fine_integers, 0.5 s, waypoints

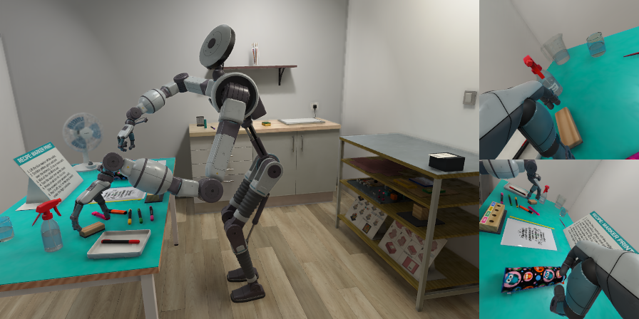R 708 -279 170, -1 -1 -100, 57 82 -1, 12, tips 24 35 133, 26 81 135, 9 54 93. L 721 503 57, -1 0 -100, -69 -72 1, 110, tips 21 7 153, 34 -123 154, 9 -123 154. Base. Camera 292 1762 619, -15 -95 -26, -99 16 -3
70772,-27905,16957,-9446,-29894,123,1164,2415,3529,13336,2600,8068,13514,875,5398,9315,72147,50280,5663,29134,-11638,-145,10962,2078,689,15326,3372,-12338,15437,944,-12286,15415,0,0,0

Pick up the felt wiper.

70746,-27881,16929,-9445,-29889,118,1155,2446,3490,13359,2648,8140,13549,876,5401,9328,72754,50418,2496,29163,-11629,-119,10968,2085,688,15329,3366,-12333,15439,941,-12307,15414,2,3,1
